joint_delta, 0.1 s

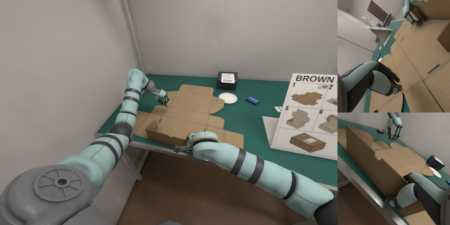R joints 74 8 -71 87 57 -81 99, 436 189 795, -15 21 -96, 91 40 -5, 11, tips 13 29 104, 18 61 105, 3 44 103. L joints 50 36 27 62 97 -124 -42, 597 422 849, 21 2 -98, -36 93 -6, 5, tips 13 -29 105, 17 -47 105, 3 -45 106. Torso joints 189. Base. Head 34 35. Camera 168 50 1312, 56 45 -69, 54 -83 -11

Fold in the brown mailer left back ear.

R492497494494495508500489t500507498i500500500m500495501 L498502497510511477512495t500494500i500506500m500504500 B500500500 E500500
